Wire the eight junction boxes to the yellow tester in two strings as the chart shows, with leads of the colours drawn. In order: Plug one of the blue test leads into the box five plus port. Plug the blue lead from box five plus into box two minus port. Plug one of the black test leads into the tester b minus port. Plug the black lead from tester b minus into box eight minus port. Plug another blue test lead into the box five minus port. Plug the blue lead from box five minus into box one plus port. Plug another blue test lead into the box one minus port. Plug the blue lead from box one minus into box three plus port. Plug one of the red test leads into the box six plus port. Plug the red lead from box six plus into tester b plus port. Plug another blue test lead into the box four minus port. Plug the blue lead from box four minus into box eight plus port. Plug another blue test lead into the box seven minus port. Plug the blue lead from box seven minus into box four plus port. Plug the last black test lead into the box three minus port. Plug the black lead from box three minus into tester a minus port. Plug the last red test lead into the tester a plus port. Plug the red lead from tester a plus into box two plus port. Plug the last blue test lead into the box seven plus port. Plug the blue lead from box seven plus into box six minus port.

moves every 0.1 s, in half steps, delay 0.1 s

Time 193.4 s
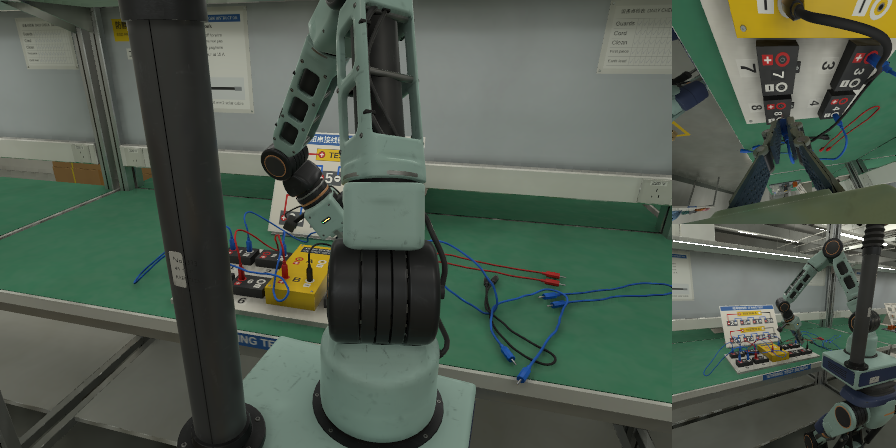C521 R517599443558582499502501600012e510476395

hold
R500500500
hold
hold
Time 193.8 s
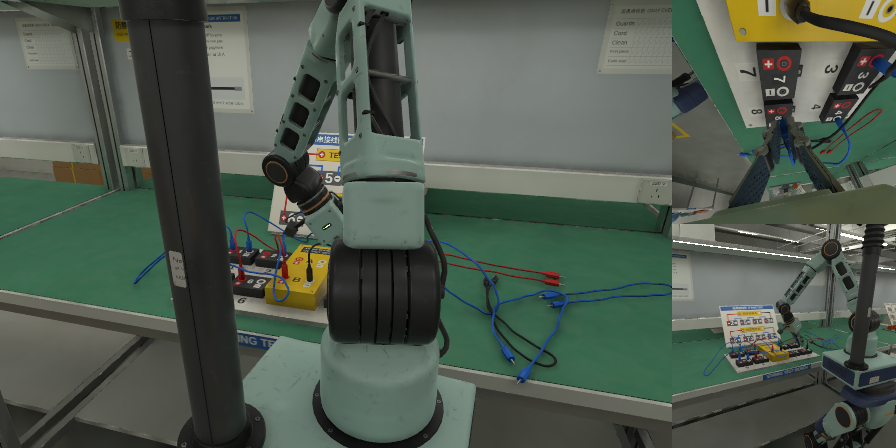C521 R517601443557582499502500600012e510477396

R502504501501500498500
R504508500
R503510499501500498500
R500512500
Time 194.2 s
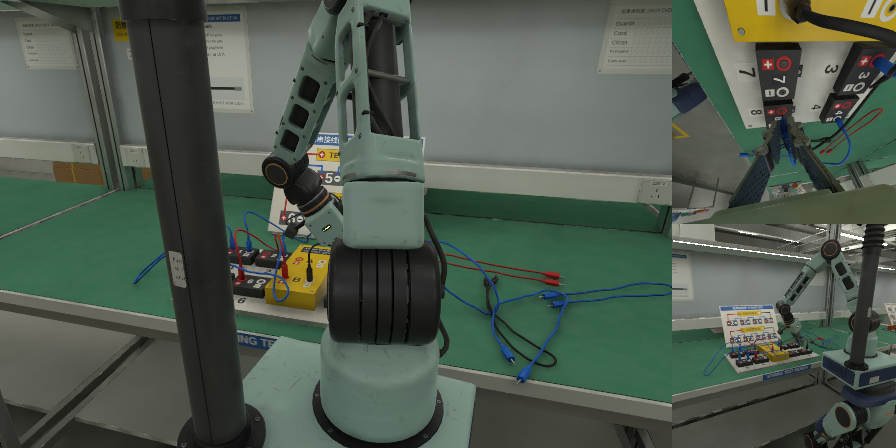C521 R518602443558582499502500600012e510477397

R500512500
R500510500
R500506500
hold
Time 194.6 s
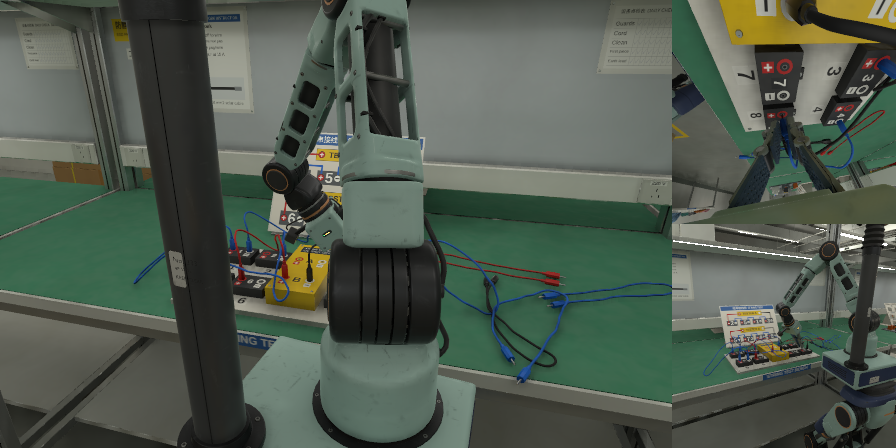C521 R518604443558581499502500600012e509478399

hold
hold
R500512500
R500524500
